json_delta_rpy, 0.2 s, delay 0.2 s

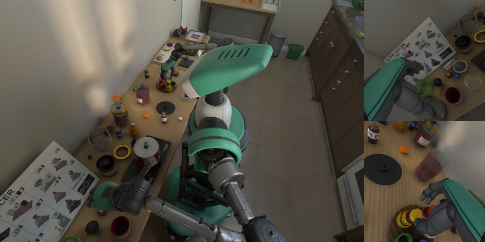R 280 -571 121, -1 0 -100, 78 62 0, 39, tips 15 20 124, 24 74 125, 6 74 126, -10 41 64, -22 40 57. L 345 391 355, 0 0 -100, -94 34 0, 96, tips 15 12 123, 21 -106 124, 4 -106 125, -13 -107 122, -28 -104 102. Base. Camera 165 607 996, 0 -66 -75, -100 -6 6

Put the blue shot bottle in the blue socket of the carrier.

{"right": {"position": {"x": 20.1, "y": 38.7, "z": 14.2}, "rotation": {"roll": 0.0, "pitch": -0.1, "yaw": -7.4}, "grip": 0.41}}
